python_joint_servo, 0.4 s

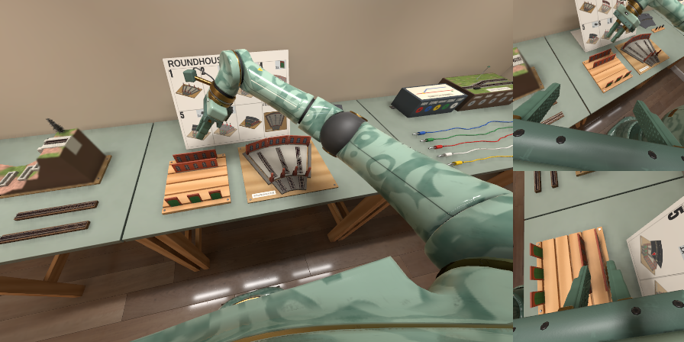R joints 78 9 -58 64 -124 92 -68, 589 42 136, 3 60 -80, 100 -6 -1, 26. L joints 69 123 -44 132 -53 61 -54, 337 348 323, 54 -54 -64, -71 -70 -1, 110. Torso joints 327. Base. Camera 143 -18 476, 59 -16 -79, -25 -97 0
right.servo_j([1.369, 0.157, -1.016, 1.114, -2.158, 1.613, -1.185])
right.gripper.move(0.026)
left.servo_j([1.207, 2.142, -0.770, 2.298, -0.930, 1.072, -0.949])
left.gripper.move(0.110)
torso.move(0.327)
base.move(0.000, 0.000, 0.000)

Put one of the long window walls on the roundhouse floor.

right.servo_j([1.349, 0.120, -1.024, 1.074, -2.166, 1.573, -1.186])
left.servo_j([1.207, 2.141, -0.772, 2.296, -0.930, 1.073, -0.951])
